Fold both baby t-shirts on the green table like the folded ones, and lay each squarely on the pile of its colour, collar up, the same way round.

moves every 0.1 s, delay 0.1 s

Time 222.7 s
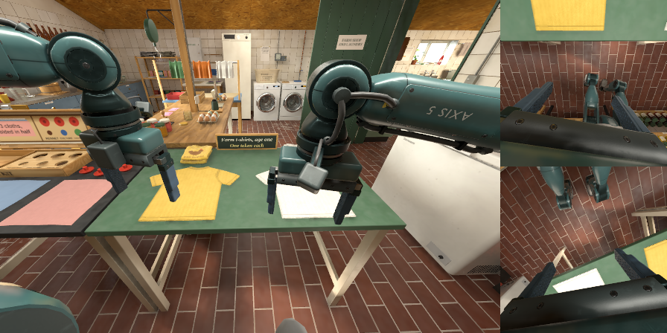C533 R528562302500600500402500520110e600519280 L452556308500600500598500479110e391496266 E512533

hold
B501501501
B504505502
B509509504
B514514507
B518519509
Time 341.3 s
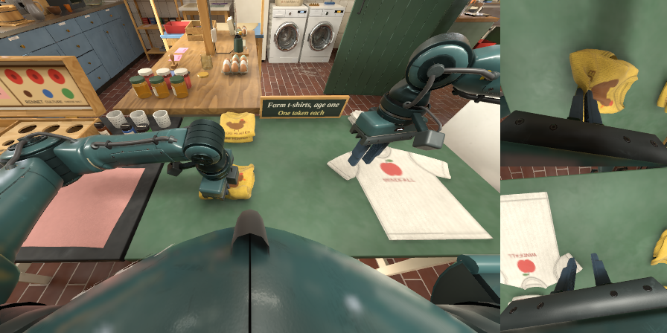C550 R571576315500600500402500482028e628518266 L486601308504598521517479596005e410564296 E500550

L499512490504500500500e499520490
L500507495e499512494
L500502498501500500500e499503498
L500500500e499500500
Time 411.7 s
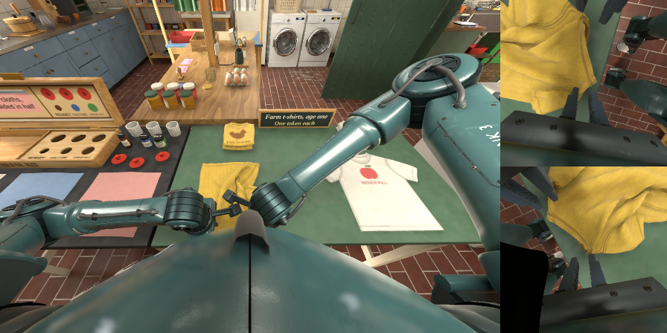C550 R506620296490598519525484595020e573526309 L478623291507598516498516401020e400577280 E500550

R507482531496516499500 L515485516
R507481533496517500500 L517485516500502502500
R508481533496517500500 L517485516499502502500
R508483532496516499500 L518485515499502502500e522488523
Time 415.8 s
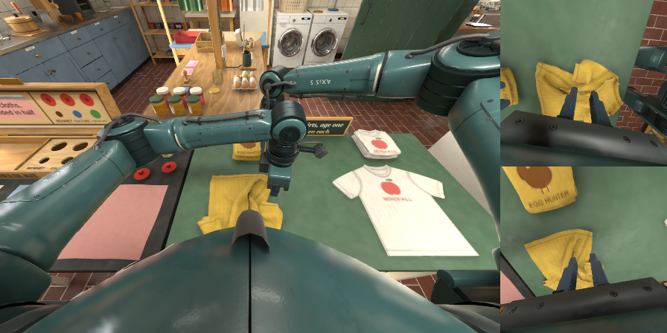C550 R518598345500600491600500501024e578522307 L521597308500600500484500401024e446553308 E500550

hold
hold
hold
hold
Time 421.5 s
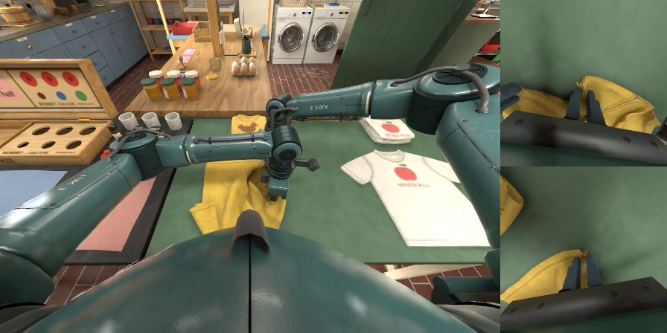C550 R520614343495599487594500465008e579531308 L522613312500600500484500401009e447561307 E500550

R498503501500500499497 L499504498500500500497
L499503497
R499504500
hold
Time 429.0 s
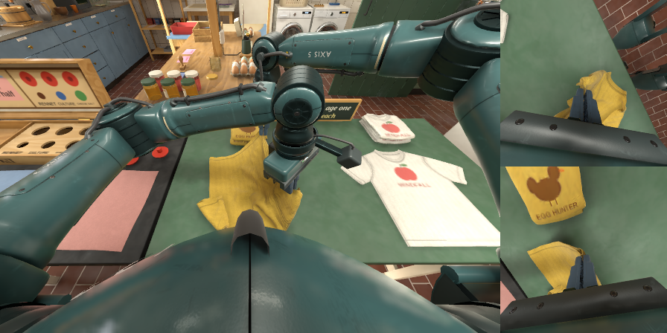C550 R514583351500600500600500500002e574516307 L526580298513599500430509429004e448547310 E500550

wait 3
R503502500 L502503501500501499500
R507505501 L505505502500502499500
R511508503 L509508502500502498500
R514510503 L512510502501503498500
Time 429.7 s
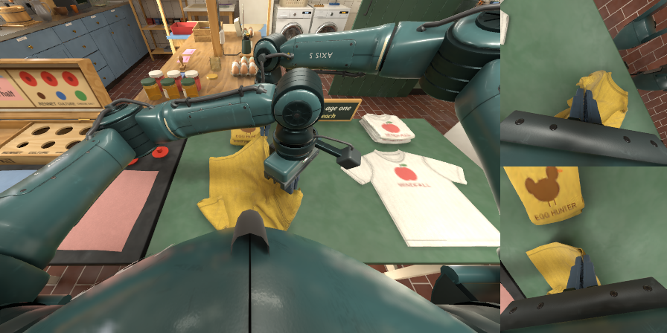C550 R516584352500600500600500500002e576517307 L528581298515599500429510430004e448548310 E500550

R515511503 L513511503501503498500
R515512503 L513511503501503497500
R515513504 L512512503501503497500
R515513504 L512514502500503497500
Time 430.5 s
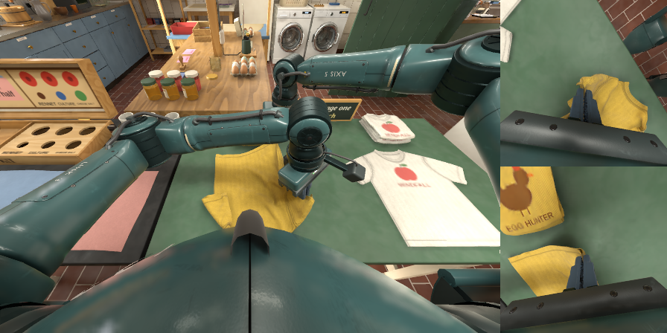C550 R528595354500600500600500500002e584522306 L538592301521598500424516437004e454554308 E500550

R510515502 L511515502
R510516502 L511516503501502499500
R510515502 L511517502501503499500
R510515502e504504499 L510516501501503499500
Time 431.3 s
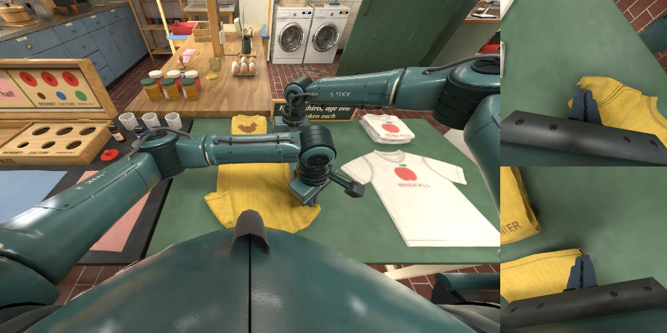C550 R536608355500600500600500500002e587528305 L548606302524597500421519442004e460560305 E500550

R503504500
L501501500
hold
hold
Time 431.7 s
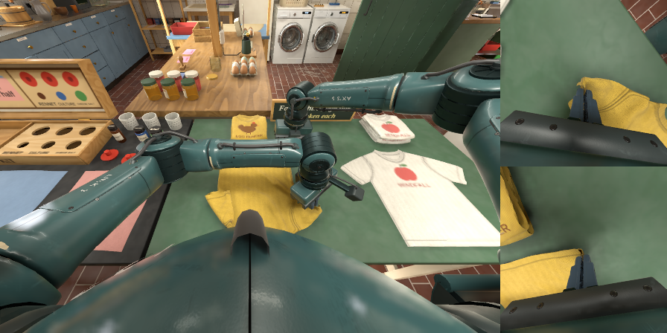C550 R537609355500600500600500500002e588529305 L548608302524597500421520442004e460561305 E500550

hold
hold
hold
L500500499
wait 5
R499498500500500499500 L499495500500503501500
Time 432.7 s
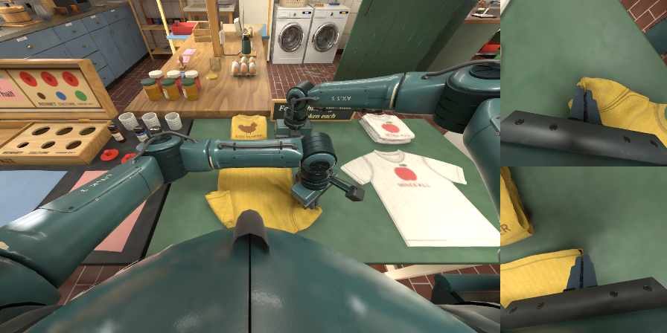C550 R537609355500600500600500500002e588529305 L548608302524597500421520442004e460561305 E500550

R498495500500500498500 L498490499501507502500
R496492500500500497500 L495485499502511503500
R494491500500500496500 L492482499503513503500
R492491500500500495500 L490481500503515503500
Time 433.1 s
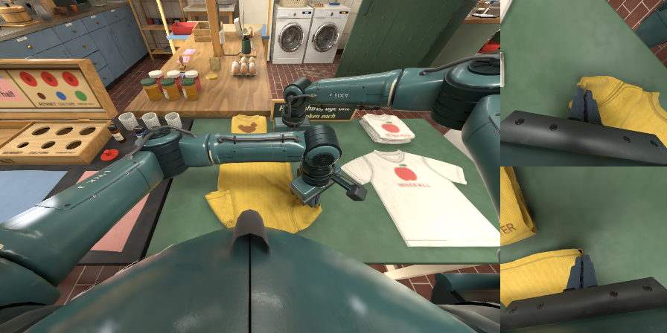C550 R536606355504600500600496500002e585527306 L546602301521598499413518454004e460556306 E500550

R492492500500500495500 L487483499503515504500
R492494500501500494500 L486485499503515502500
R492496500501500494500 L485486500502515499500
R492497500501500494500 L483488500501515498500
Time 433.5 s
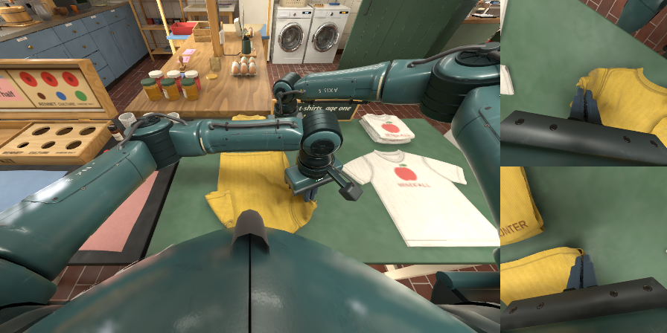C550 R532603356513599501599487499002e579524307 L541595301518598499405518475003e456552308 E500550

R492497500502500494500 L481490500501514499500e480492504
R491498500502500494500 L481491499501514499500
R491498500501500494500 L481493499501514499500
R491499500502500494500 L480496500501515497500
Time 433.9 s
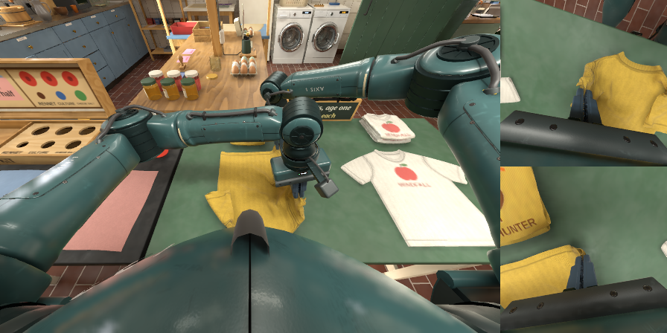C550 R529602356521598503598479499002e572523309 L532591301520598497402520496003e447549310 E500550

R492500500502500494500 L480499500500515496500
R492501500502500494500 L481502499499515495500
R493501500502500494500 L481505499499515494500
R493502500503499494500 L481507499498515493500
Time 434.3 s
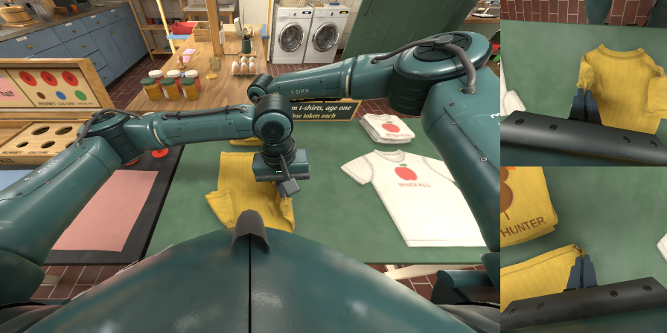C550 R525602356530595506595470498002e565523309 L524592301526596492405527518003e436552308 E500550

R493503500503499493500 L482508500498515493500
R493503500502500493500 L483509500498515493500
R494503500502500494500 L485510499498514494500
R494504500503500494500 L485511499498512493500
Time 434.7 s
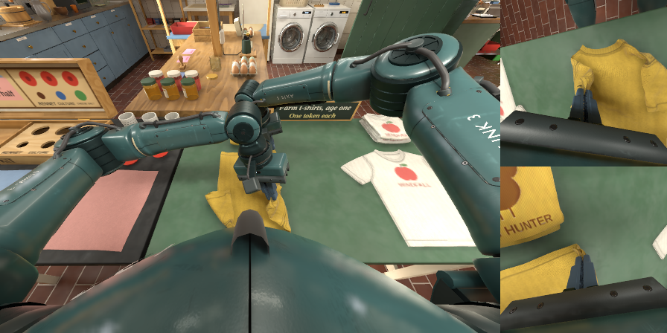C550 R522603356539592510592461498002e558524310 L517595300533593482414537536003e425557305 E500550

R494505500503500493500 L485513499498511493500
R494506500503500493500 L486515500498511493500
R494507500503499494500 L488516500498510493500
R496507500503499495500 L491514500498508494500
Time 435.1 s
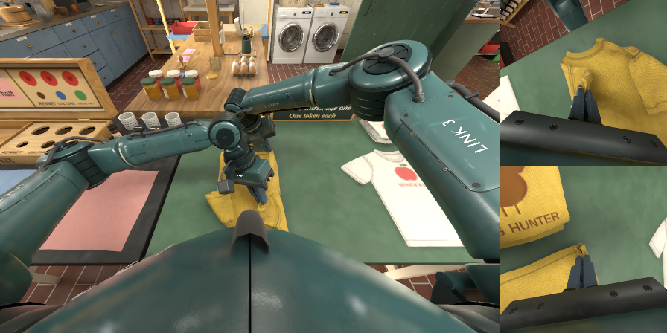C550 R520606356547587514588453496002e551526309 L511601300539588474425547547003e417563300 E500550

R497504500502500496500 L494510500499506496500
L497505500500504498500
hold
hold
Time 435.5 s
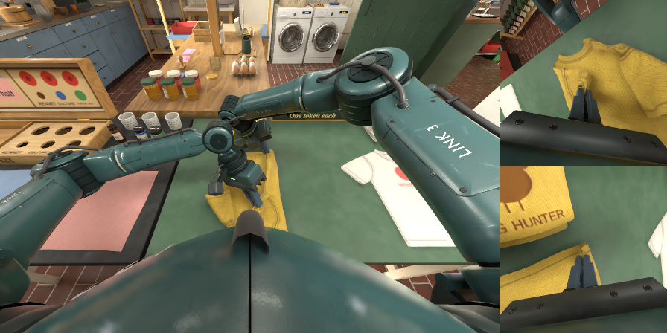C550 R519607356550585516586450495002e548527309 L509604300540587471430550551003e415565298 E500550

hold
R500501500501500499500 L500501500499500500500
R499503500 L499503500499500499500
R498504500500500498500 L498505500498500498500
R499504500500500498500 L497506500498500498500
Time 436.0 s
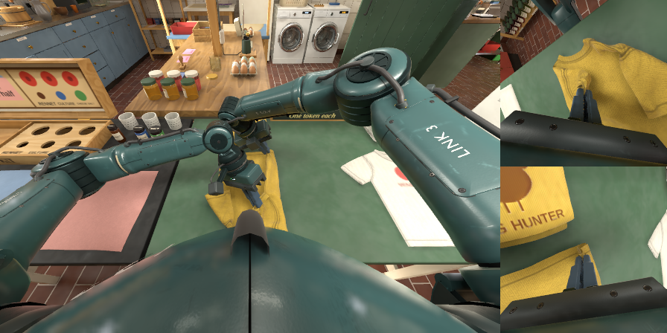C550 R519607356551584516586449495002e547528309 L509605300541586470431551551003e414566297 E500550

R499504500501500498500e498507500 L497507500498500497500
R498504500501500498500e498509500 L497506500498500497500
R498503500501500498500e497508500 L498505501
R499503500e496504500 L499504501499500499500
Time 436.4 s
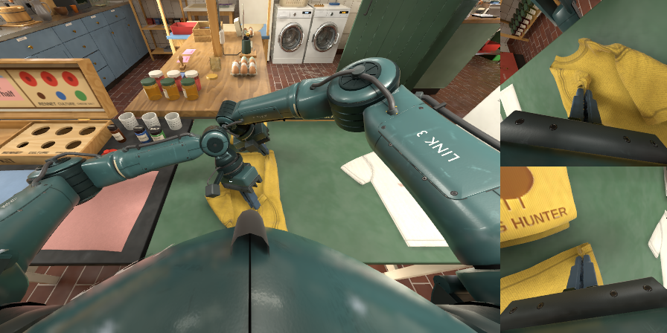C550 R518609356554582517584446494002e546532309 L508608300544583467433555549003e412568295 E500550

L499502500
R499500500500500500516 L499500500500500499515
R497498499 L497498501
R494496499 L495496502500500500500
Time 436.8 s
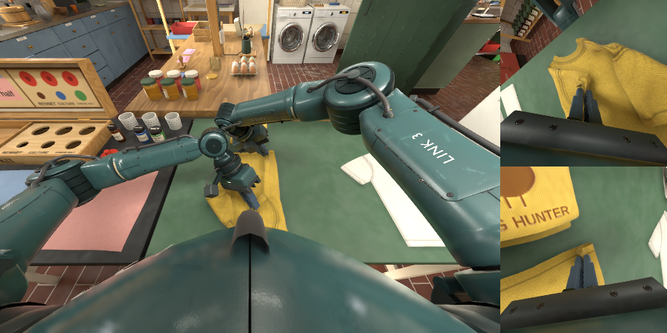C550 R518609356555582517584446494012e545532309 L508608301545583467433556549014e411568295 E500550

R492493499 L492493502
R489492498 L490491503
R486489498 L488489504
R485487497 L486488505
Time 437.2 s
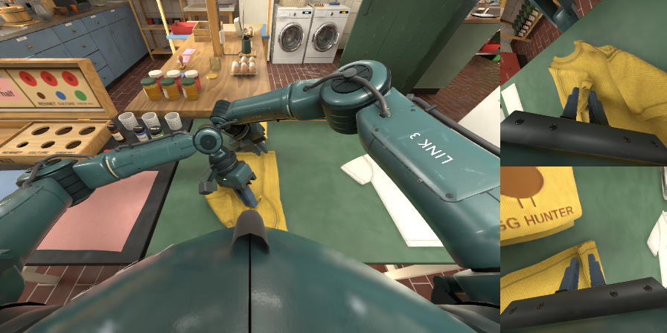C550 R514606355555582517584446494018e542531308 L504605302545583467433556549018e408566294 E500550

R485486497 L486486505
R486487497 L488486506
R491491498 L493490504e494491500
hold
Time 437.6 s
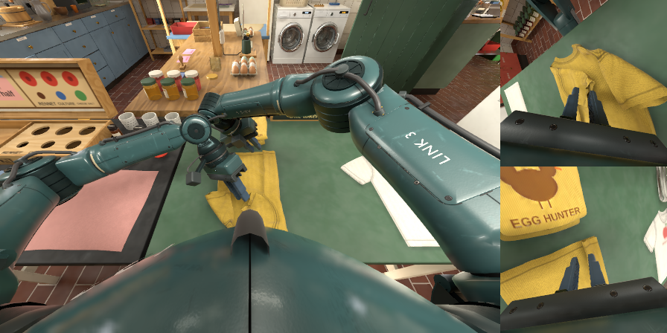C550 R507601354554582517584446494018e538529307 L499599304545583467433556549018e405562293 E500550

hold
hold
R498500500500500501500 L499499500499497502500
R495499500500499503500 L497498500499493504500
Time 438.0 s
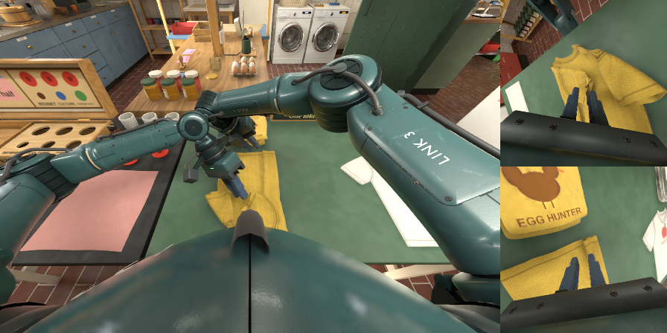C550 R507601354554582517584446494018e538529307 L498599304545583467433556548018e405562293 E500550

R492497501500499506500 L495497501499488507500
R491496501500499507500 L495496501498485509500
R490497501500499507500 L494496501498483510500
R490497500500499508500 L494496501498483510500
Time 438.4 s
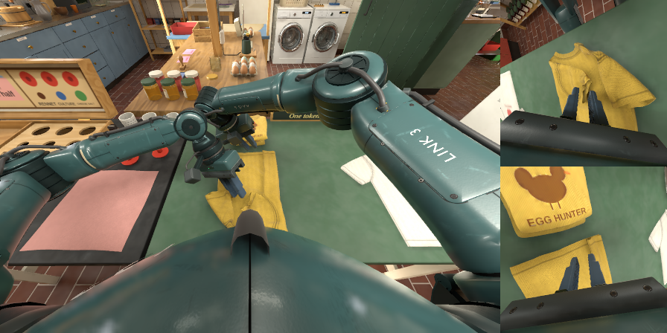C550 R504599354547586518588453496018e540527307 L496598305541587473419549533018e403559294 E500550

R490497500501500508500 L494497501498483509500
R491497501501500508500 L494497501498484509500
R490498501500499508500 L493497501498484510500
R490498501500499508500 L494497502498483510500
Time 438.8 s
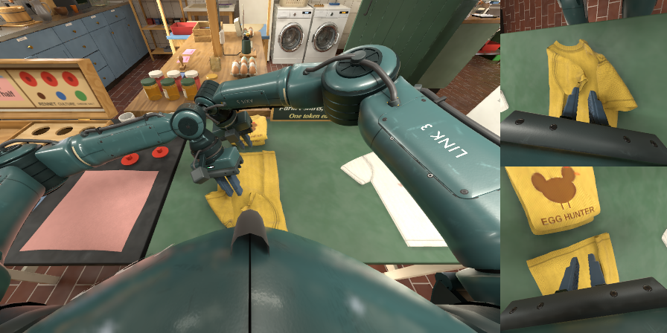C550 R500598354537591519593463496018e543526308 L494596305535592480408537511018e403556295 E500550

R490499500500499507500 L494497502498483510500
R490499500500499507500 L494498501498484510500
R491499500500499508500 L494499501498484510500
R491499500500499508500 L494499501498483509500
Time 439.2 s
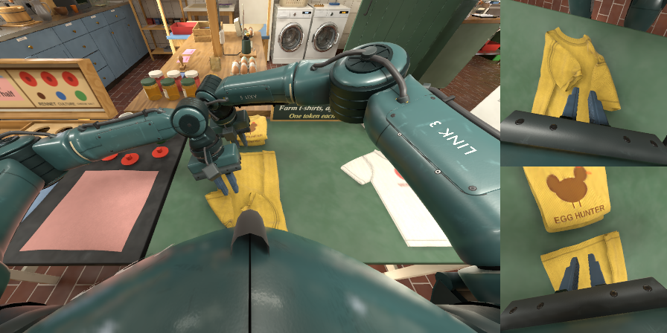C550 R496598354526594519596474497018e546525308 L491595306525596485404523486018e405553297 E500550

R491499500500499507500 L494499501498483509500
R491500500500500506500 L493499501499483508500
R493501501500500505500 L494500501499482506500
R494501501 L495500501499481504500e496496499
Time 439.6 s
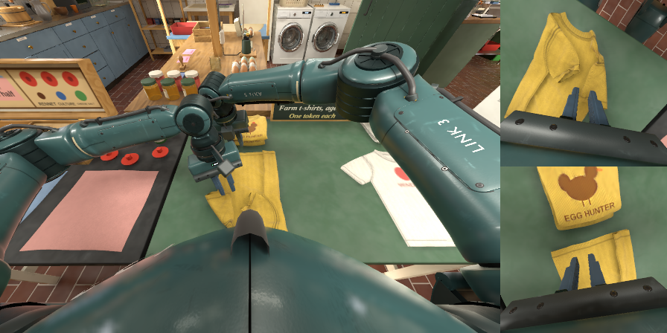C550 R492598354517597520599483498018e547526309 L488595306517598488408511462018e406551298 E500550

R494500500500500502500 L495500501500481503500e497495499
R493500500499500503500 L495500501500481503500
R494501500 L495501501500481503500
R494502501500499502500 L495501501500481504500
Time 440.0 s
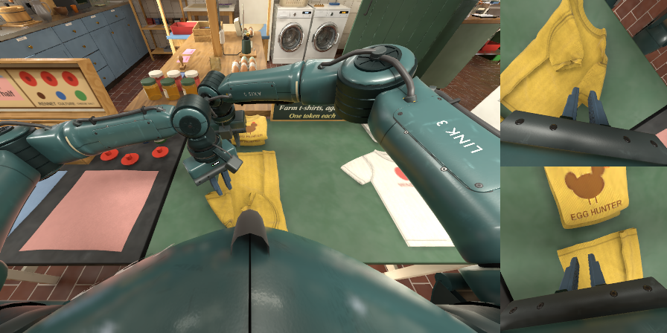C550 R489598355513597519599487498018e547527309 L486595307515599492422507437018e404550297 E500550

R493502500500499502500 L495501501500481504500
R494501500500500503500 L495501501500481503500
R494501500500500503500 L495501501500481503500
R494501501500500502500 L495501501499481503500
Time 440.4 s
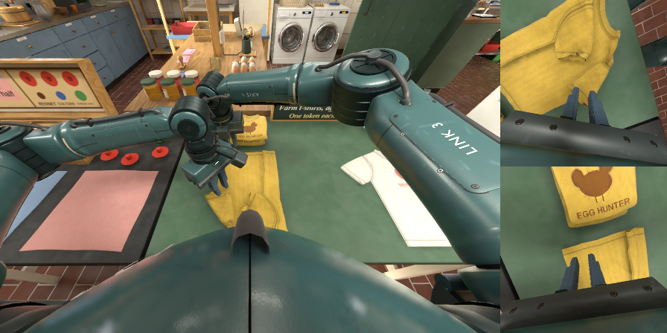C550 R487598355509598519600491499018e546527309 L484595307512599496443503418018e404550297 E500550

R494502500499500502500 L495501501499481503500
R494502500499500502500 L494501502500481503500
R494502500500500502500 L495502501500481504500
R494503501500499503500 L495502501500481504500
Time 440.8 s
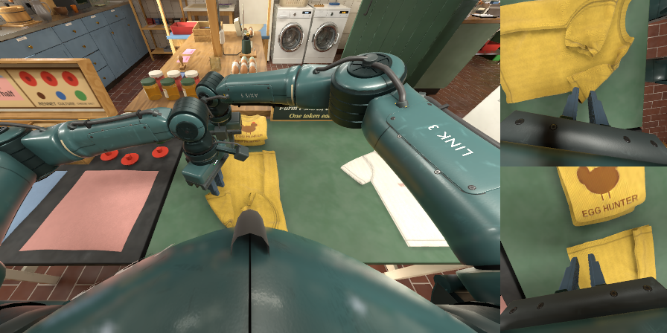C550 R484599355506598518600494499018e545529309 L482596308508600498468501405018e404550297 E500550

R495503501 L495502501500481503500
R495503501500500502500 L494502501500481503500
R494503500500500503500 L494502501500481503500
R494503500499500503506 L495502502500482503506
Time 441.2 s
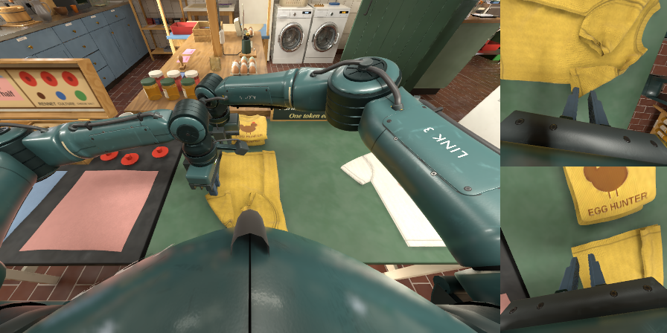C550 R482600355503598518600497499018e544530309 L479597308503600500496500400018e404550297 E500550

R496502500 L496502501499485503500
R497501500500500501500 L497501501499489502500
R498501500 L499501500500494501500
L500500500
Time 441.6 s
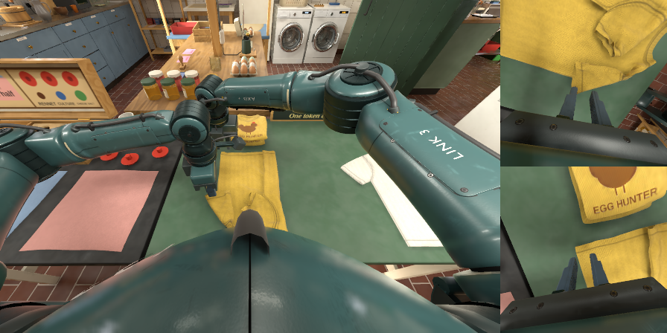C550 R480601355500599517600500499024e544531309 L478597309500600499516499401024e404551297 E500550

R500500500
hold
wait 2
R500503500 L503504500500498500500
R501506501499499500500 L506508501500496500500e505501503
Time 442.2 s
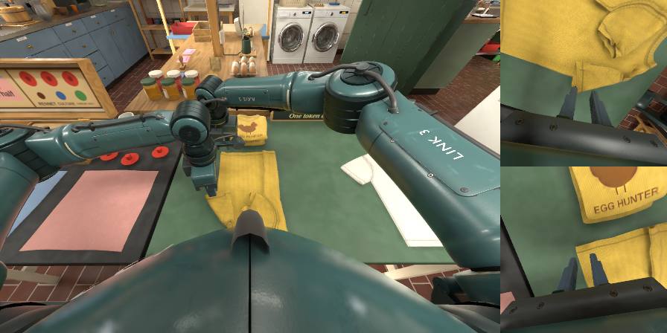C550 R480601355500598517600500499024e544531309 L478597309500600500517500402024e404551297 E500550

R502510501498499500500 L508514501500493500500
R502513501497499500500 L509518502500492500500
R501516500496498500500 L508521501500494500500
R501517500496498500500 L507521501500497500500
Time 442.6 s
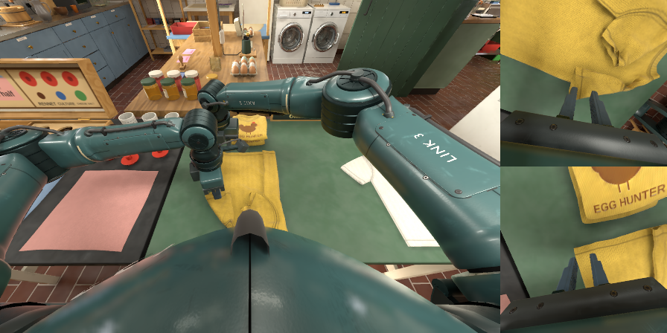C550 R481606355500599514600500501024e543535308 L481604309500600499527499404024e407554298 E500550

R501515500496499500500 L504517501
R501511500497499500500 L502513500
R500506500
L500502500
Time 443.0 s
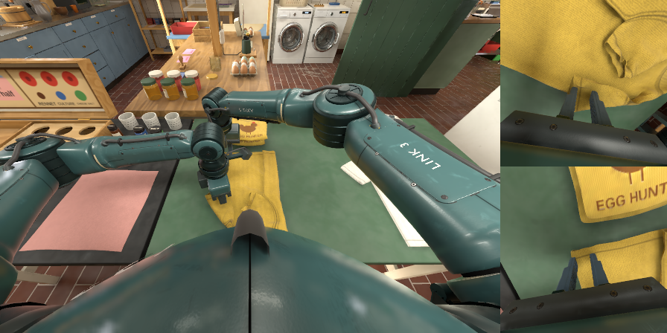C550 R481612355500600509600500503024e541539308 L483611309500600499528499404024e409557298 E500550

L500500500
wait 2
R500501500 L500501500
R500502500 L500502500
R500504500 L500503500
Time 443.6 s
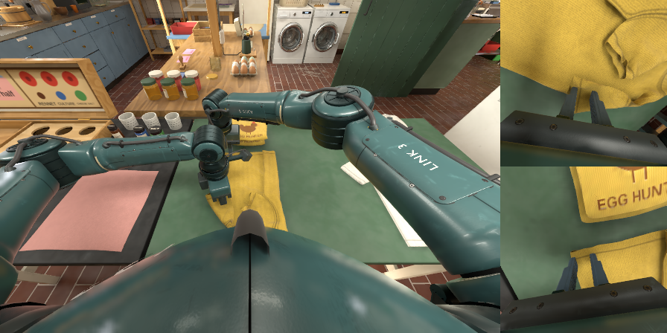C550 R481612355500600509600500503024e541539308 L483611309500600499528499404024e409557298 E500550

R500504501 L500504500
R500503501 L500504500
R500503500 L500503500
R500503500 L500503500
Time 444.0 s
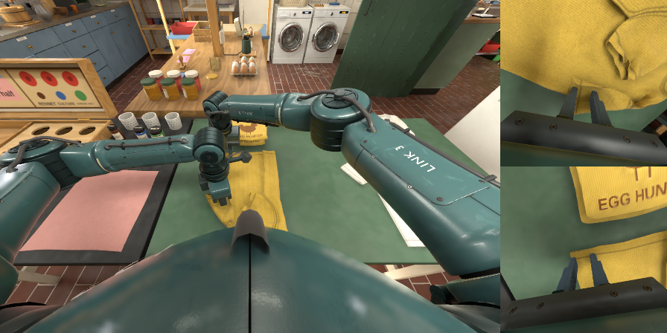C550 R481614355500600509600500503024e540540308 L483612309500600499528499404024e409558298 E500550

R500504500 L500503500
L500503500
R500504500 L500503500500500500497
L500503500500500500509
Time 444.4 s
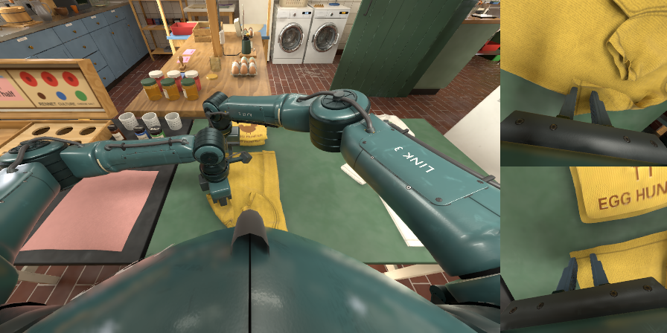C550 R481614356500600509600500503024e540540308 L483613310500600500528500404022e409558298 E500550

R500504500499500500495 L500503500500500500497
R501504500 L500503499
R501504500500500500495 L500503499499500500490
R502503500 L500503498499500500495
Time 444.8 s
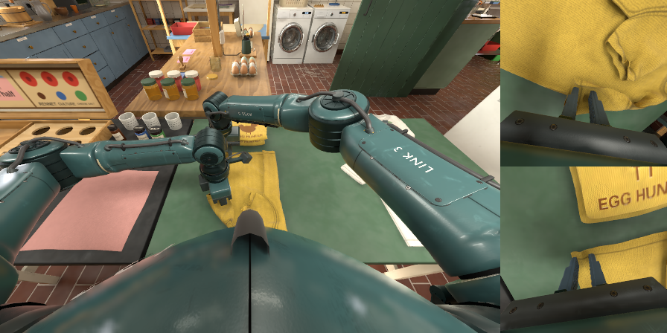C550 R481614356500600509600500503016e540540308 L483613309500600500528500404014e409558298 E500550

R502504500500500500495 L500503498500500500497
R503504500 L500503498
R502503500500500500497 L500503498499500501497
R503503500 L500503497
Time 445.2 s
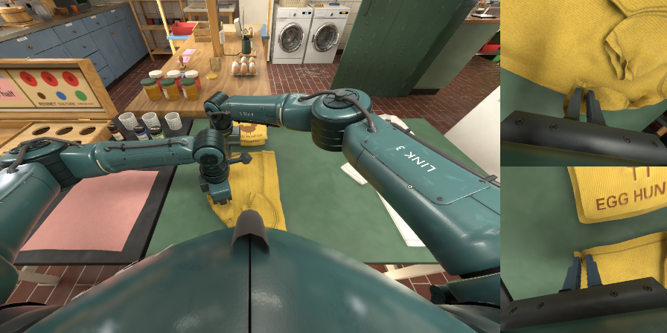C550 R482614356500600509600500503007e541540308 L483613309500600500528500404008e409558298 E500550

R502504500500500500497 L500503497500500500497
R503504500 L500503497
L500503498
R502503500 L500503498
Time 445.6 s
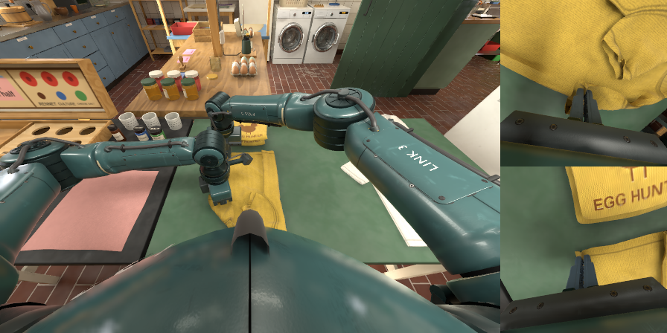C550 R482614356500600509600500503003e542540308 L483613308500600500528500404004e409558298 E500550

hold
R502504501
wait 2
R502503500
hold
R502504500 L500504499
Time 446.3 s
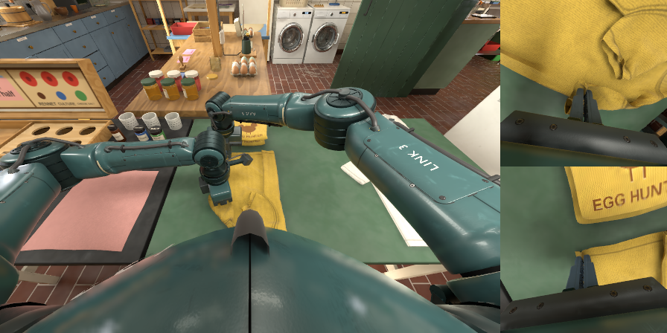C550 R483614356500600509600500503003e542540309 L484613308500600501528500404004e409558298 E500550

L500503499
hold
hold
hold
hold
hold
hold
hold
hold
hold
hold
hold
hold
hold
hold
hold
hold
L500504499
hold
L500503499
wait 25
R502503500 L500498499499502500500
R502501500499501500500 L500493498499505500500
R502497500 L501486498499508500500
R502494500500500501500 L502480497500511500500
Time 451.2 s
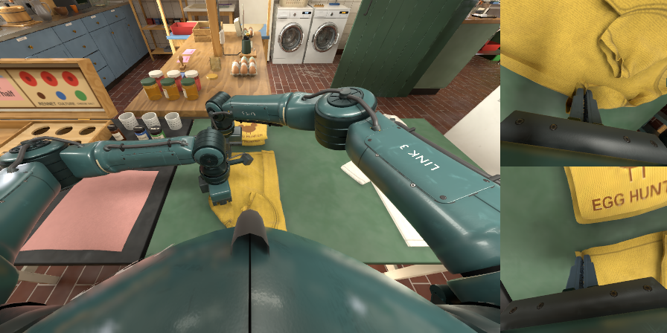C550 R483614355500600508600500503003e543539308 L484611307500600500524500403004e409557298 E500550

R502492500500500502500 L503477496500512500500
R502492500500500502500 L504478496500513500500
R503492500499500502500 L504480496499514501500
R503493500499500503500 L504481495498515501500
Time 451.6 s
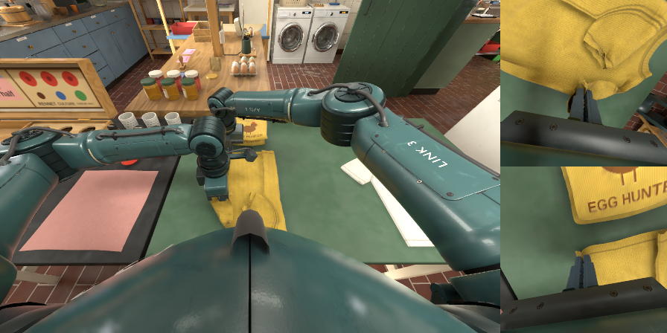C550 R484610355497600508600502503003e546537309 L485601306500600500506500400004e410552300 E500550

R504493500500500504500 L505482494498515501500
R504493500500500504500 L507482494498516501500
R505493500500501505500 L508483494498517502500
R506494500499501505500 L509485493497517502500e514482509
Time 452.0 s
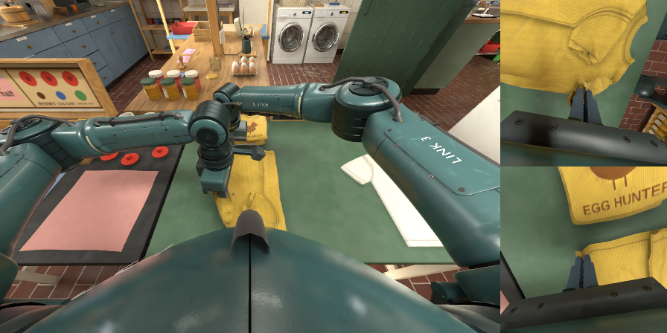C550 R485607355492599508600508503003e552536310 L487593303497600497482497402004e415548303 E500550

R506495499499500505500 L510488493497516502500e514476509
R506496499500500505500 L511491494497516502500
R506498500500500506500 L512495495496516503500
R506499501499500507500 L515499496495515503500e523491508
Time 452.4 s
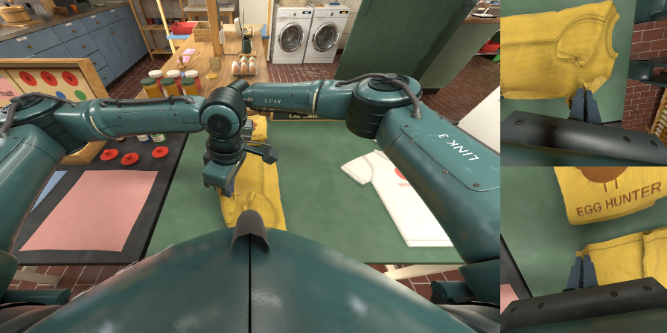C550 R488605355484598508599515502003e560535311 L491589300493600494459492409004e422541307 E500550

R506500500498500509500 L517502496494514503500e525487507
R507499500499501509500 L519504497494514504500e528492508
R506499500499501509500 L520506497494514504500e531499506
R506501500499500509500 L520507497494514504500e531498505
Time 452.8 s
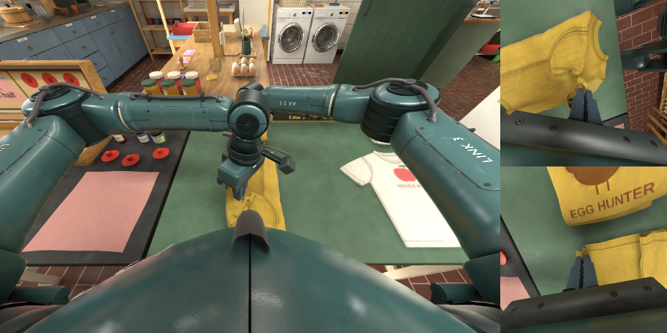C550 R491605355472596506596528501003e568538310 L499590299485598488441481421004e433538310 E500550

R506498501500500510500 L519506499494512504500e529490504
R506502499499500510500 L518509499493511504500e529495503
R505501500499500509500e512508499 L517510500494509504500e527504501
R504502500499499509500e515507496 L515513499494507504500e526509499
